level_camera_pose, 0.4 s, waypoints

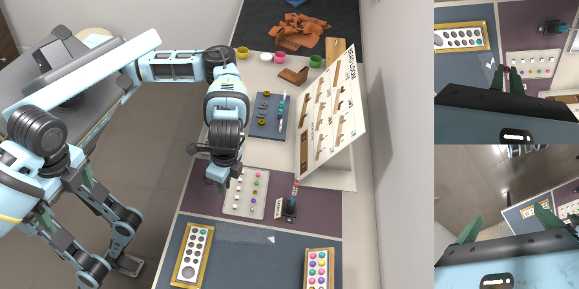R -292 694 478, 0 100 0, 42 0 91, 110. L 22 902 677, 1 100 0, 47 -1 88, 14. Base. Camera 1031, 0 73 68, 100 0 0
R427673370500600500542500591110 L506725419501600500547499588014 B500500500

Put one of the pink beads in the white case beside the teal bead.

L488735405501600500547499588010
